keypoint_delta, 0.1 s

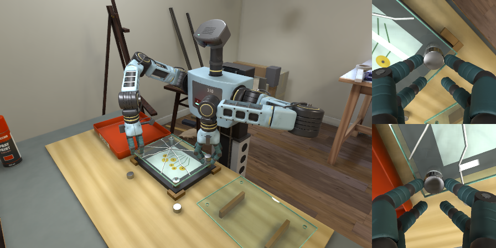R -222 530 788, 0 100 0, 39 0 -92, 26, tips 19 -21 131, 19 21 132, -19 16 131, -19 -18 131. L 74 529 714, 0 100 0, 99 0 -14, 27, tips 19 21 131, 19 -22 131, -19 -18 131, -19 19 131. Base. Camera 613, -1 47 88, 100 2 0

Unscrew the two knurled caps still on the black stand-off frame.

R502501496501499480498499520t500515495i500477491m500481492r500518492 L505500500492499511506499490t500495499i500509498m500507498r500494498 B500500500
